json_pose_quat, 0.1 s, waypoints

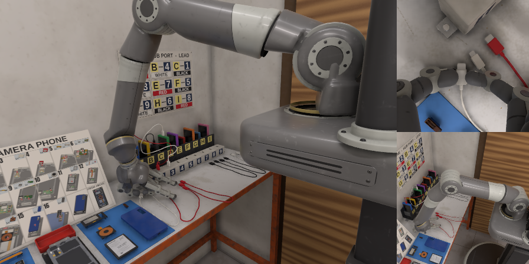R 649 97 791, 24 -34 -91, -73 -68 6, 9, tips 0 -19 158, 30 125 157, 0 13 159, -30 124 158. Base. Camera -108 535 1267, 68 -68 -27, -72 -70 -4
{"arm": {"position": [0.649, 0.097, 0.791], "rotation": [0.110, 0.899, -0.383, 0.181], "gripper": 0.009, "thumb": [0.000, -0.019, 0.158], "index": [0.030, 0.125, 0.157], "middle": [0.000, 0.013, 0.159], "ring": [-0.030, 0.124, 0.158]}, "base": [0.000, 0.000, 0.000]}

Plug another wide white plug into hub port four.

{"arm": {"position": [0.648, 0.097, 0.806], "rotation": [0.108, 0.899, -0.385, 0.178], "gripper": 0.000, "thumb": [0.000, -0.005, 0.149], "index": [0.030, 0.126, 0.156], "middle": [0.000, -0.006, 0.147]}}
